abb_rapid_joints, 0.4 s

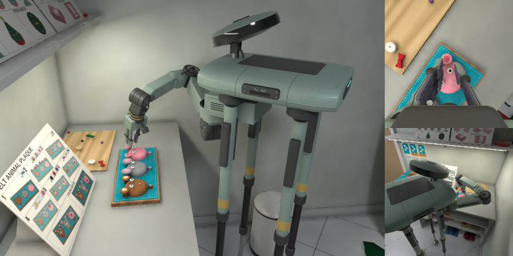R joints 46 108 -75 136 -86 93 -72, 588 118 87, 34 -10 -93, -27 -96 0, 26. Torso joints 602. Base. Camera -307 1060 752, 47 -77 -43, -85 -52 1
MoveAbsJ [45.8,108.4,-74.7,136.4,-86.3,93.4,-71.8], vmax, fine, tool0;
g_MoveTo 25.5;
Set_torso [601.8];
Set_base [0.0,0.0,0.0];

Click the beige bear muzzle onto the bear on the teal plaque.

MoveAbsJ [38.7,107.3,-77.8,117.2,-83.8,93.7,-85.0], vmax, fine, tool0;
g_MoveTo 41.7;
Set_base [0.0,0.1,0.0];
